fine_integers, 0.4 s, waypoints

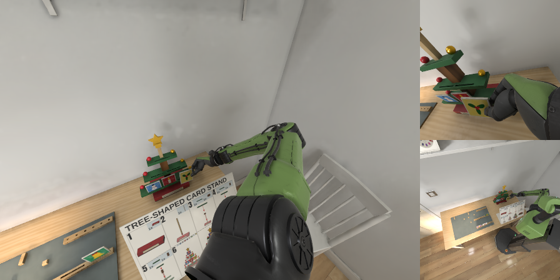R 411 -438 123, 30 74 -60, 82 -52 -24, 0, tips 15 40 124, 16 55 125, 7 46 63, -10 43 56. Base. Head -60 39. Camera 93 -75 734, 39 -68 -63, -87 -49 0
41064,-43822,12320,-21442,-10154,-8661,0,1516,4049,12397,1623,5504,12482,669,4550,6306,-1009,4290,5585,0,0,0,-10530,6767

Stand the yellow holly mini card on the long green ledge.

43213,-44623,12020,-22728,-11287,-9865,13,1686,4801,12159,1795,4825,12178,663,4465,6349,-1007,4294,5578,0,0,-4,-10515,6769
